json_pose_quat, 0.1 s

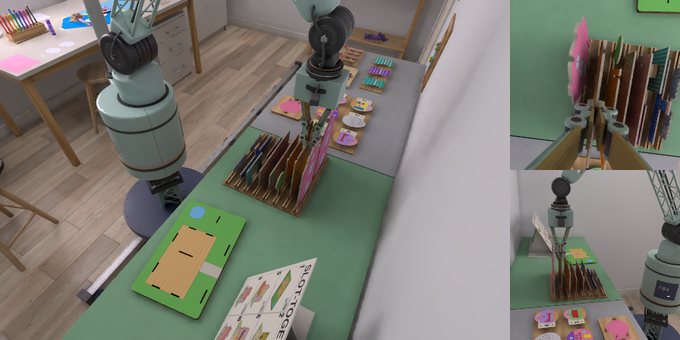R 376 -591 180, 0 0 -100, -50 87 0, 3. Base. Camera -133 -1080 790, 37 57 -73, 85 -52 2
{"arm": {"position": [0.376, -0.591, 0.180], "rotation": [0.001, -0.257, 0.966, 0.002], "gripper": 0.003}, "base": [0.000, 0.000, 0.000]}

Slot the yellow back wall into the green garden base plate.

{"arm": {"position": [0.376, -0.591, 0.202], "rotation": [0.001, -0.257, 0.966, 0.001], "gripper": 0.000}}
